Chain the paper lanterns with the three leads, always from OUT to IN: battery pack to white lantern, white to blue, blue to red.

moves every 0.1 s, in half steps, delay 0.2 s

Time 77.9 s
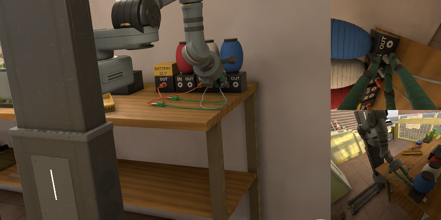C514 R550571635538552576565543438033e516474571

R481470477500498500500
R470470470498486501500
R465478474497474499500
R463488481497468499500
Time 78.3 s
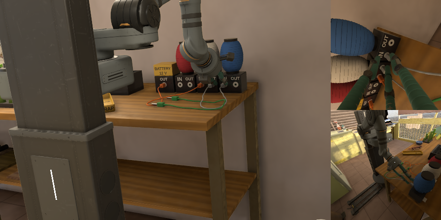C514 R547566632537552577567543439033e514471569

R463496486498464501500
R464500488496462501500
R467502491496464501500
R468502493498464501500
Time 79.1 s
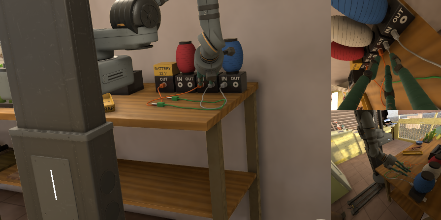C514 R531564626496556583589540477033e525466557

R469502492497464499500
R469502490496464499500
R469504490496464499500
R469508490497464499500
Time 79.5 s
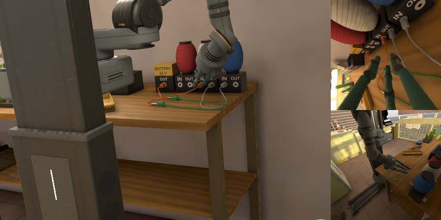C514 R525565624475558577592539501033e529466556

R469510490498464501500
R466514489496466501500
R466516489496466499500
R466520489497470499500
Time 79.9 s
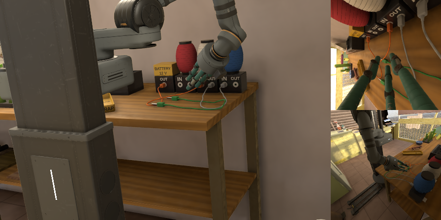C514 R518566622455560567589539525033e532468559

R471518489497476499500
R482512492498486501500
R495504498500494500500
R500500500
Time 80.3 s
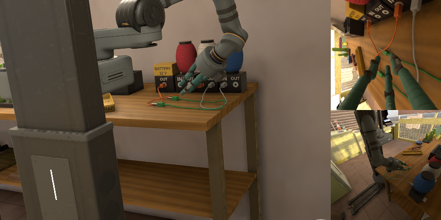C514 R512570619443561554582540541033e534472564

hold
hold
hold
R491500486500498500500
R481500471500496500500
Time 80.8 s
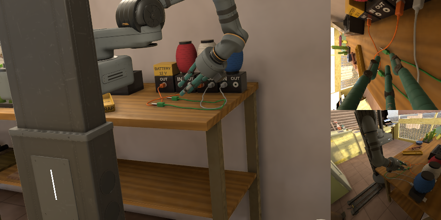C514 R511571619442561554582540542033e534473564

R471498455500492500500
R463498445500486500500
R462500442500484500500
R466500447500486500500
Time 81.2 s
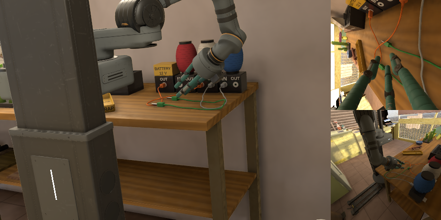C514 R507570612440561551580539546033e533471562

R474498458500490500500
R481500471
R490500484
hold
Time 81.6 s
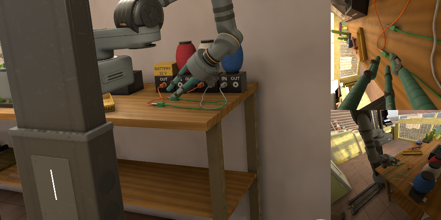C514 R500570602436562546576539553033e533469558

R498500501
hold
R498500501501498502500
R489502510502498506500
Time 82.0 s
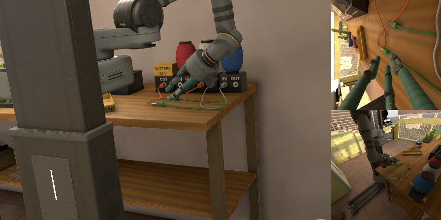C514 R499570601436561546575539553033e532469557

R479504523505500509500e499526515
R467504533509502514500e499538520
R463508533512502515500
R469522526509502512500
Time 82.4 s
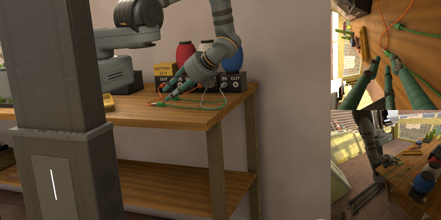C514 R496571604433557547573541554033e533472559

R481532518
R492530507
R496522501
hold
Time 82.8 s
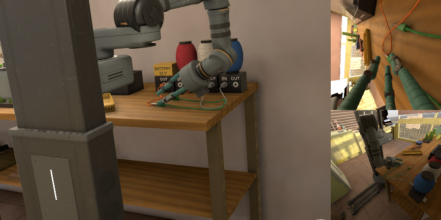C514 R490576609429549550570544556033e533481565

R500504500
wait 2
R500502500499500498490
R500502500499500498490
R500502500498500501490
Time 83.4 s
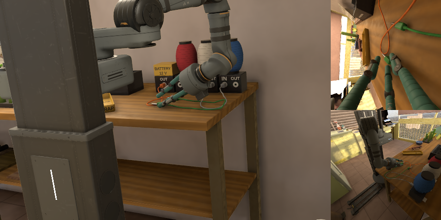C514 R490578609429549551570543556033e533484565

R500500500498500501473
R500500500500500500500
hold
hold
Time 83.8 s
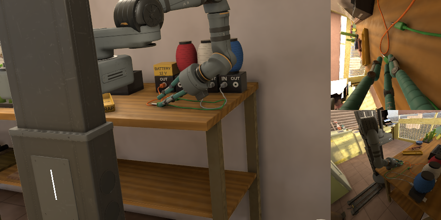C514 R490578609429550550571544556021e533484565

hold
hold
hold
hold
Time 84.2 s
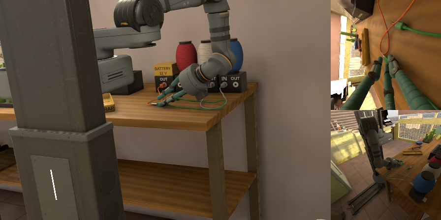C514 R489578609429550550571543556019e533484565

hold
R503478501
R506454504500502500500
R521442511500512500500
